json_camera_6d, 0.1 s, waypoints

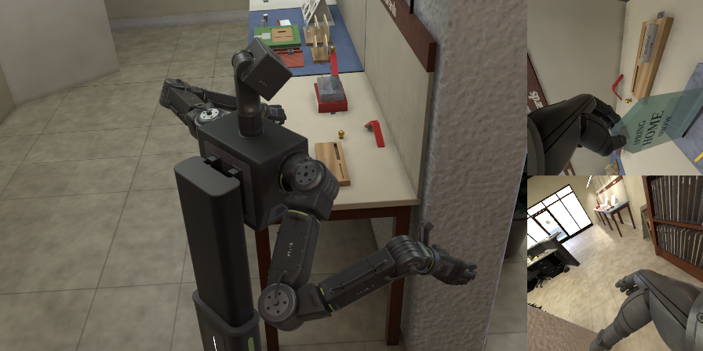R 455 196 1328, 38 -8 92, 82 48 -30, 81, tips 13 -10 103, 18 89 104, 3 90 105, -11 90 102, -24 88 86. L 52 -213 2194, 4 18 98, -100 8 2, 7, tips 12 -27 104, 20 -47 105, 5 -47 105, -8 -36 47, -18 -35 42. Base. Camera 1246, -7 -83 -55
{"right": {"position": [0.455, 0.196, 1.328], "rotation": [0.423, -0.871, -0.249, 0.822, 0.484, -0.299], "gripper": 0.081, "thumb": [0.013, -0.010, 0.103], "index": [0.018, 0.089, 0.104], "middle": [0.003, 0.090, 0.105], "ring": [-0.011, 0.090, 0.102], "little": [-0.024, 0.088, 0.086]}, "left": {"position": [0.052, -0.213, 2.194], "rotation": [0.073, 0.981, -0.178, -0.997, 0.079, 0.023], "gripper": 0.007, "thumb": [0.012, -0.027, 0.104], "index": [0.020, -0.047, 0.105], "middle": [0.005, -0.047, 0.105], "ring": [-0.008, -0.036, 0.047], "little": [-0.018, -0.035, 0.042]}, "base": [0.000, 0.000, 0.000]}

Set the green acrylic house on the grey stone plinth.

{"right": {"position": [0.456, 0.197, 1.327], "rotation": [0.423, -0.871, -0.250, 0.822, 0.485, -0.299], "gripper": 0.081, "thumb": [0.013, -0.010, 0.103], "index": [0.018, 0.089, 0.104], "middle": [0.003, 0.090, 0.105], "ring": [-0.011, 0.090, 0.102], "little": [-0.024, 0.088, 0.086]}, "left": {"position": [0.052, -0.204, 2.200], "rotation": [0.065, 0.981, -0.182, -0.997, 0.071, 0.025], "gripper": 0.000, "thumb": [0.011, -0.043, 0.098], "index": [0.019, -0.039, 0.102], "middle": [0.005, -0.039, 0.101], "ring": [-0.008, -0.036, 0.047], "little": [-0.018, -0.035, 0.042]}, "base": [0.000, 0.000, 0.000]}
